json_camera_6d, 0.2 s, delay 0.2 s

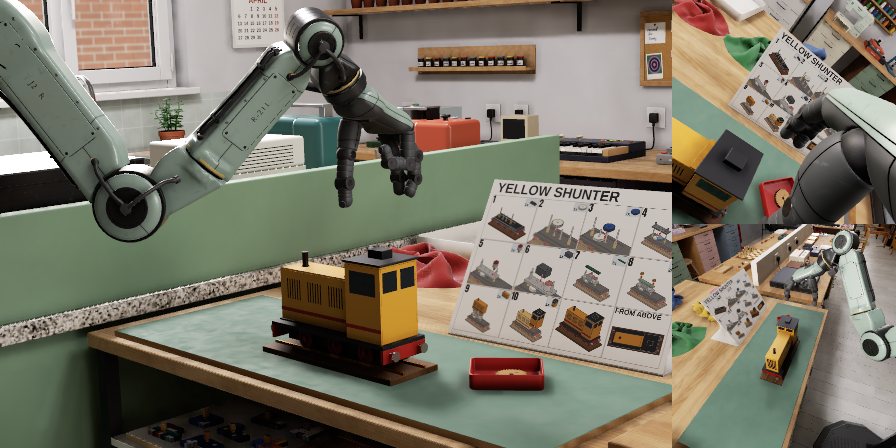R 59 -50 1636, 6 98 17, 73 -16 66, 105, tips 19 -6 148, 31 118 150, 8 118 150, -13 48 79. Camera 532, -4 -99 -17
{"arm": {"position": [0.059, -0.050, 1.636], "rotation": [-0.679, -0.086, 0.729, 0.732, -0.155, 0.663], "gripper": 0.105, "thumb": [0.019, -0.006, 0.148], "index": [0.031, 0.118, 0.150], "middle": [0.008, 0.118, 0.150], "ring": [-0.013, 0.048, 0.079]}}

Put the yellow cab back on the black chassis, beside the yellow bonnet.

{"arm": {"position": [0.058, -0.055, 1.625], "rotation": [-0.680, -0.088, 0.728, 0.731, -0.149, 0.666], "gripper": 0.104, "thumb": [0.019, -0.005, 0.148], "index": [0.031, 0.118, 0.150], "middle": [0.008, 0.118, 0.150], "ring": [-0.013, 0.048, 0.079]}}
